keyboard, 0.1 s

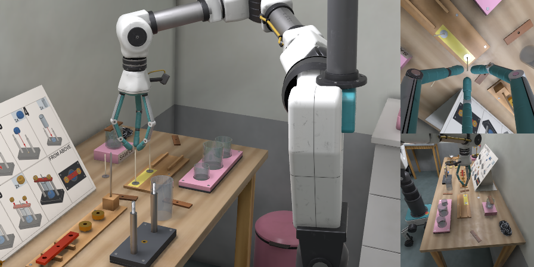R -150 636 1556, 0 100 0, -10 -1 -100, 14, tips 0 -14 200, 11 7 199, -12 7 200. Base. Camera 755, 1 36 93, 100 -3 0

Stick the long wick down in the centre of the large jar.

> f5
